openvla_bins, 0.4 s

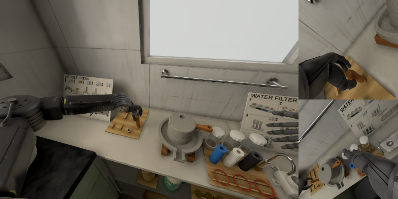R 354 75 288, -84 11 53, 53 38 76, 40, tips 58 73 72, 29 120 81, 5 132 82, -19 124 78, -41 102 71. L -74 110 618, 0 82 57, -46 51 -73, 35, tips 13 -17 104, 20 -64 105, 5 -64 104, -8 -34 55, -18 -33 49. Base. Camera 546, 0 -82 -58

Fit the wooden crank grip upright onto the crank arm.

128 128 128 128 128 128 127 128 128 128 128 128 128 128 128 128 128 128 128 128 128 128 128 134 131 128 129 129 101 128 128 129 128 129 128 128 129 129 128 128 129 128 128 128 128 128 128
